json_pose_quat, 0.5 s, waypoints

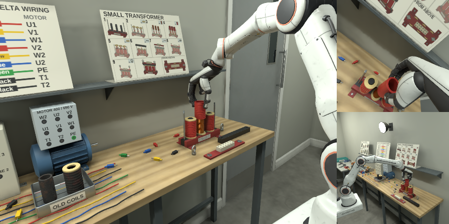R 759 -157 1043, -1 -1 -100, 99 14 -1, 46, tips 22 31 177, 34 99 178, 9 99 178, -15 61 80, -31 60 73. Camera -58 477 1300, 84 -47 -27, -49 -87 -4
{"arm": {"position": [0.759, -0.157, 1.043], "rotation": [0.001, 0.654, 0.756, -0.006], "gripper": 0.046, "thumb": [0.022, 0.031, 0.177], "index": [0.034, 0.099, 0.178], "middle": [0.009, 0.099, 0.178], "ring": [-0.015, 0.061, 0.080], "little": [-0.031, 0.060, 0.073]}}

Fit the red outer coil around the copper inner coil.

{"arm": {"position": [0.759, -0.157, 0.998], "rotation": [0.002, 0.654, 0.756, -0.001], "gripper": 0.032, "thumb": [0.024, 0.056, 0.171], "index": [0.032, 0.085, 0.175], "middle": [0.009, 0.088, 0.174], "ring": [-0.014, 0.061, 0.079], "little": [-0.030, 0.059, 0.073]}}
